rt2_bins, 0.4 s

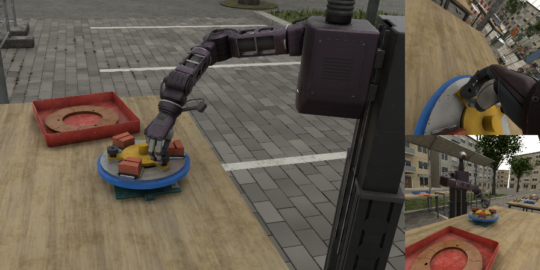R 462 119 108, 1 0 -100, 33 94 1, 19, tips 4 24 103, 21 59 105, 4 53 104, -9 36 47, -18 35 43. Base. Camera 200 1108 651, 14 -90 -42, -98 -17 4

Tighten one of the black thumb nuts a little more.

0 128 128 128 128 128 128 97 134 115 129 127 134 128 129 140 129 128 127 133 128 126 132 128 128 128
